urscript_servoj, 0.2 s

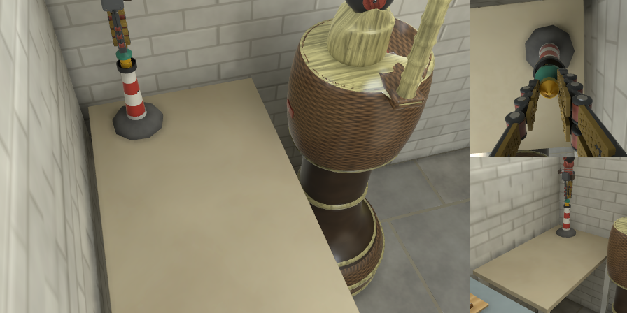R joints 12 24 22 81 0 53 167, 657 -129 305, 0 1 -100, 2 -100 -1, 23. Torso joints 321. Camera 575 983 1086, -13 -64 -76, -98 20 1
servoj([0.2077, 0.4146, 0.3889, 1.4164, 0.0077, 0.9186, 2.9127])
rq_move(210)
set_torso([0.321])

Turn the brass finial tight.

servoj([0.2082, 0.4150, 0.3883, 1.4156, 0.0071, 0.9200, 2.9118])
rq_move(189)
